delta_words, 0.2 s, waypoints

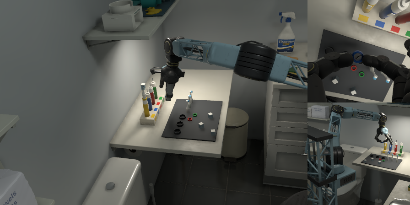R -25 801 1346, -22 97 7, 2 -7 100, 15, tips 0 -22 158, 30 96 175, 0 17 160, -30 97 175. Base. Camera 1800, -6 52 85, 99 12 0

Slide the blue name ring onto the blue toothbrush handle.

R left 38 up 19 away 36 ccw 14 tipleft 1 close 15t500504498i500498501m500494497r500497501 B500500500
